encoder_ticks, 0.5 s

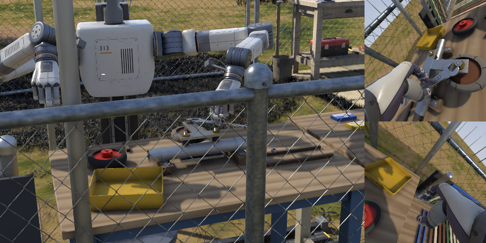R joints 81 44 -57 102 -121 95 -132, 604 -208 222, 0 0 -100, 100 -1 0, 48, tips 15 15 124, 24 78 125, 6 79 125, -10 40 66, -21 39 60. L joints 111 74 -112 109 99 -46 -7, 532 298 118, 4 -3 -100, -77 64 -5, 13, tips 16 -32 125, 23 -60 126, 7 -60 125, -10 -43 56, -22 -42 51. Torso joints 595. Base. Camera 2090 -86 651, -94 16 -31, 17 98 -2
2975,2544,1401,3209,671,3126,546,48,15,15,124,24,78,125,6,79,125,-10,40,66,-21,39,60,3310,2887,770,3293,3174,1522,1968,13,16,-32,125,23,-60,126,7,-60,125,-10,-43,56,-22,-42,51,595,0,0,2048

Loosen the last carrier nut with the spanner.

2974,2545,1401,3210,671,3125,546,49,15,15,124,24,78,125,6,79,125,-10,40,67,-21,39,60,3315,2896,765,3336,3114,1525,2055,0,17,-46,121,23,-53,123,6,-54,123,-10,-43,56,-22,-42,51,595,0,0,2048
